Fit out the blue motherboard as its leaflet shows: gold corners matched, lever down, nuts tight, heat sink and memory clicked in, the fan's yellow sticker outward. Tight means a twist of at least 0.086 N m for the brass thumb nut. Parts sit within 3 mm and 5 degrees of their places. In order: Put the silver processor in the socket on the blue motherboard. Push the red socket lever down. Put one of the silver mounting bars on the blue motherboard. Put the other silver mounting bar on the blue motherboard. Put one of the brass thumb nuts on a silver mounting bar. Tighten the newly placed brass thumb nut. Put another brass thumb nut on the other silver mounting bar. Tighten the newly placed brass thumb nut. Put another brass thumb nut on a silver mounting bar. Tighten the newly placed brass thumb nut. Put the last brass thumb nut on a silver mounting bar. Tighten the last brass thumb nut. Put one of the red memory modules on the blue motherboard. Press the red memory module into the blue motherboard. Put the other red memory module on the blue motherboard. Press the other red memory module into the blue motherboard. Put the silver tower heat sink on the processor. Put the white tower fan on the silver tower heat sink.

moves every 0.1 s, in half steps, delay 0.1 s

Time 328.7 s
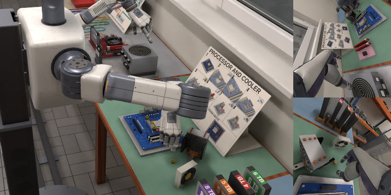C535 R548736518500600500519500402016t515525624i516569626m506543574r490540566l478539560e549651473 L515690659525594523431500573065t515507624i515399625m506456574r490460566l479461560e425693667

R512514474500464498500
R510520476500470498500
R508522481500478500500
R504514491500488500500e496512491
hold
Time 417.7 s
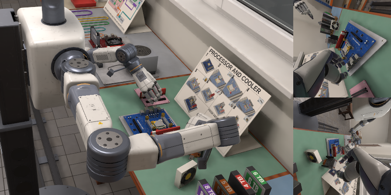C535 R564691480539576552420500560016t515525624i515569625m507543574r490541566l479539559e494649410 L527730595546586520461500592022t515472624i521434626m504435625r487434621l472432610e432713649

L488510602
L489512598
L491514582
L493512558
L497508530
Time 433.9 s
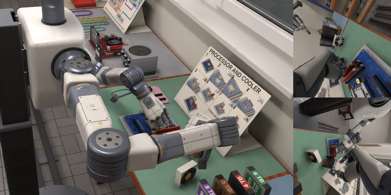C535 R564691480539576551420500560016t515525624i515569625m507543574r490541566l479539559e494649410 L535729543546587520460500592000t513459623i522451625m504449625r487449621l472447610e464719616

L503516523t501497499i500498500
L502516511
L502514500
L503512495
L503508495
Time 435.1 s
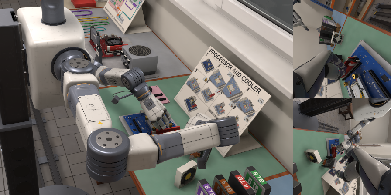C535 R564691480539577551420500560016t515525624i515569625m507543574r490541566l479539559e494649410 L536732544546587519461500592000t513460623i522452625m504449625r487449621l472447610e462720618

L500470500e512496493
L500478498e510496494
hold
Lt501497499
hold
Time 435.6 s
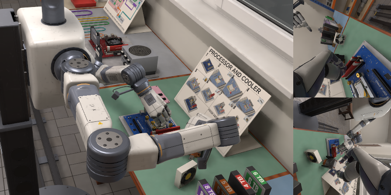C535 R564691480539577551420500560016t515525624i515569625m507543574r490541566l479539559e494649410 L536727544546587519460500592000t513459623i522451625m504449625r487449621l472447610e463719617

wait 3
L500476510t500502500i502492502m499495501r500495502l499496501
L496454524500498500500t500524504i502473505m499477505r499477505l496482502
L492440550500494502500t500547502i501450501m499457503r499455503l497461498
L489440573499492504500t501547499i500453499m500457500r500454499l500459494
L487444589499492506500t501532495i498471496r501469496
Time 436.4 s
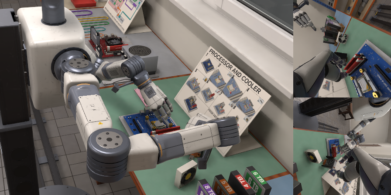C535 R564691480539576552420500560016t515525624i515569625m507543574r490541566l479539559e494649410 L535718551545587520458501591060t513492627i524416629m503418630r486416627l468419611e465716623

L487450598499492506500t501514496i498485495m501483496r501486496l502487494
L485458597499490506500i499493498r501494498l502493496
L485462599499490504500
L485468599499490504500i500499500l501498499
L486470602499490506500t501500500l501499500e462482555
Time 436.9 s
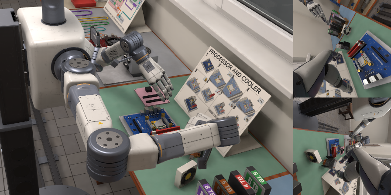C535 R564691480539576552420500560016t515525624i515569625m507543574r490541566l479539559e494649410 L530705580539589522450500587096t514513622i522393624m504394625r488393622l472396602e459710639

L486472602497490505500t501499501i499501500e461482551
L486472604497490505500
L484476601499490506500
L486476604499488504500
L486478605499488504500
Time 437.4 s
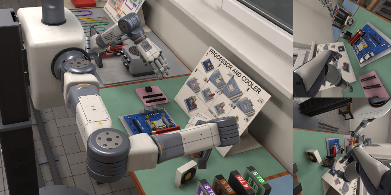C535 R564691480539576552420500560016t515525624i515569625m507543574r490541566l479539559e494649410 L527699604534591523443500582096t515512623i521395624m504393625r488393622l473397603e448704653

L486478605497490505500
L484478603497490505500e455476533
L486480604497490503500
L486482605499490504500
L484482603499490504500
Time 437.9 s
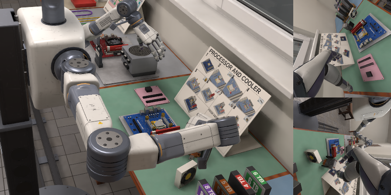C535 R564691480539576552420500560016t515525624i515569625m507543574r490541566l479539559e494649410 L523693631529593523436500577096t515512623i521394624m504393625r488393622l473397603e435697662

L486486585497490503500
L491490564497492503500
L496494534
L500498510
hold
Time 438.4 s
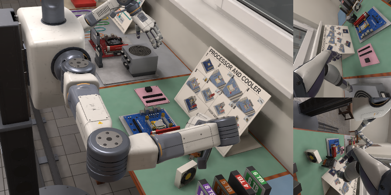C535 R564691480539577551420500560016t515525624i515569625m507543574r490541566l479539559e494649410 L520690648525594523432500573096t515512623i521394624m504393625r488393622l473397603e430693666

L500500500
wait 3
Rt500499501i500502501m500500502
Rt500490502i500512502m499499511r500499505l500500502
Rt500477502i502523501m498513534r499503529l502496514
Rt500469499i504530499m497543547r497530552l499512540
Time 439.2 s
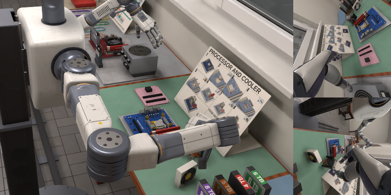C535 R564691480539577551420500560033t514515626i516581627m506543589r490539575l479537564e494649410 L520690648525594523431500573096t515512623i521394624m504393625r488393622l473397603e430693666

Rt501473497i502524497m498555537r496562548l493546546
Ri504513497m500545516r498562525l491567526
Rm500526502r501533504l492553502
Rm500512499r501514498l500521494
Rl501507497
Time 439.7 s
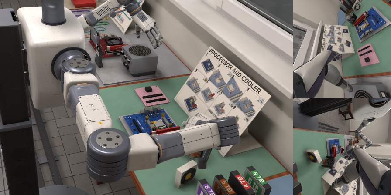C535 R564691480539577551420500560096t515488623i521602625m504604626r488603623l471601604e494649410 L520690648525594523431500573096t515512623i521394624m504393625r488393622l473397603e430693666

hold
Rm500501500l500502499
Rl500501499
hold
Rl500501500
R500500502l500499501
R503506521500498500500
R508514545498494501500l500501500
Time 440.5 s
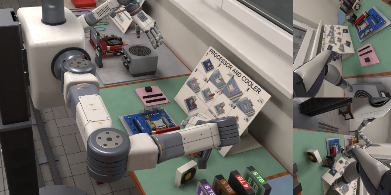C535 R564691481539576551420500560096t516488623i521602625m504606625r487607622l472604603e495649410 L520690648525594523431500573096t515512623i521394624m504393625r488393622l473397603e430693666

R513522569497492503500
R517528586495490503500
R516532596495488503500
R516534596495488503500e577502547 Le500500500
R515538594495490503500
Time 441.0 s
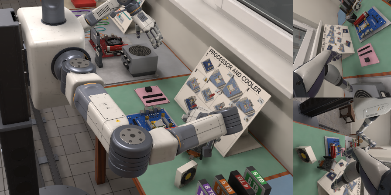C535 R567698501532579552415500553096t516488623i521602625m504606625r487607622l472603603e513650419 L520690648525594524431500573096t515512623i521394624m504393625r488393622l473397603e430693666

R517538592495490503500
R514548588495490503500
R513552583496490501500
R510552562498492501500
R505546538
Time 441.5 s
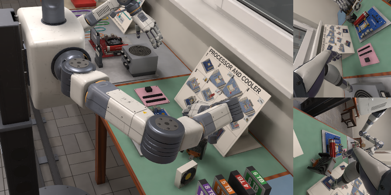C535 R571710524525582551410500545096t516488623i521602625m504606625r487607622l472603603e530653435 L520690648525594524431500573096t515512623i521394624m504393625r488393622l473397603e430693666

R503528515500498500500
R501510504
hold
hold
hold
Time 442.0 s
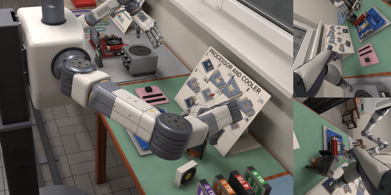C535 R571715528524583551410500543096t516488623i521602625m504606625r487607622l472603603e532655437 L520690648525594523431500573096t515512623i521394624m504393625r488393622l473397603e430693666

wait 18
R500502500
R500514498
R500530498499502498500
R500538498
R500540500
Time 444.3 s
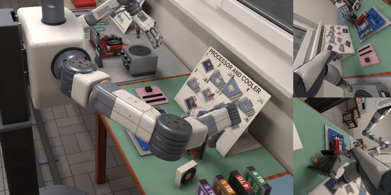C535 R571720527525583550410501544096t516488623i521602625m504606625r487607622l472603603e532656437 L520690648525594523431500573096t515512623i521394624m504393625r488393622l473397603e430693666

R500534500
R500526500
R500516500i500504499
Ri501504499
Ri501504499
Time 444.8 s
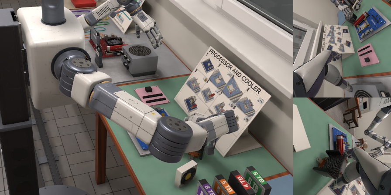C535 R571726527525583550410501544096t516488623i521605624m504606625r487607622l472603603e532658439 L520690648525594523431500573096t515512623i521394624m504393625r488393622l473397603e430693666

Ri500501499
hold
hold
hold
Rt500509501i500489502m500494500r500495500l500496502
hold
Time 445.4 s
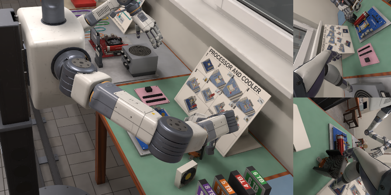C535 R571726528525583550410501544096t515488623i521606624m504606625r487607622l472603603e532658439 L520690648525594523431500573096t515512623i521394624m504393625r488393622l473397603e430693666

Rt500508501i500491501m500494500l500495502
Rt499506500i500494500m500494500r500496499l500495502
Rt500506500i500495500m500494500l500495502
Ri500499500m500494500r500496500l499494502
Rt500499500m500495500r500494500l499495501
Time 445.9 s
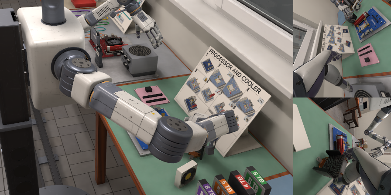C535 R571726528525583550410501544080t515500624i521593625m504596625r488599621l473590609e532658439 L520690648525594523431500573096t515512623i521394624m504393625r488393622l473397603e430693666

Rt500499500m500495500l499497500
Rt500509501i500495501m500499501r500491500l499505499
Rt501524500i500488501m500495500
Rt502536497i500481500m500491500
Rt502538496i500479500m500488499r500495500l500503499
